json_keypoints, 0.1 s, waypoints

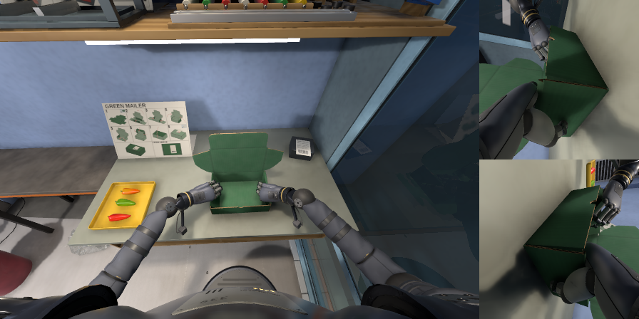R 493 -120 33, 68 -1 -73, -6 100 -6, 3, tips 15 36 124, 21 54 125, 5 54 125, -13 53 121, -28 62 109. L 486 122 46, 68 -13 -72, -8 96 -25, 19, tips 15 -36 122, 21 -70 125, 4 -70 125, -13 -69 122, -27 -67 110. Base. Head 0 50. Camera 127 0 704, 64 0 -77, 0 -100 0
{"right": {"points": [411.0, -119.5, 120.8, 493.8, -131.9, 34.0, 492.5, -108.5, 32.5], "thumb": [15.2, 35.6, 123.9], "index": [20.8, 53.9, 125.2], "middle": [4.7, 54.2, 125.1], "ring": [-13.3, 52.6, 121.2], "little": [-27.9, 62.4, 108.6]}, "left": {"points": [404.7, 137.6, 132.2, 484.7, 140.1, 40.8, 487.7, 102.9, 50.6], "thumb": [15.5, -35.9, 121.6], "index": [21.0, -69.7, 125.4], "middle": [3.7, -69.5, 125.1], "ring": [-12.7, -68.8, 121.7], "little": [-27.3, -67.2, 109.5]}, "base": [0.0, 0.0, 0.000], "head": [-0.001, 0.874]}

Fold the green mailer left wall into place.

{"right": {"points": [412.1, -120.2, 120.8, 494.4, -131.3, 33.6, 493.3, -111.4, 32.4], "thumb": [17.6, 70.4, 105.9], "index": [19.4, 33.8, 115.2], "middle": [4.8, 48.7, 122.7], "ring": [-11.4, 43.5, 116.5], "little": [-27.7, 62.9, 108.5]}, "left": {"points": [405.7, 137.6, 133.7, 485.5, 132.1, 43.6, 487.3, 110.7, 49.2], "thumb": [19.5, -59.4, 111.6], "index": [20.1, -51.6, 120.4], "middle": [4.3, -59.0, 122.1], "ring": [-11.8, -65.1, 120.7], "little": [-27.2, -65.3, 108.5]}, "base": [0.5, 0.0, 0.001], "head": [0.002, 0.871]}
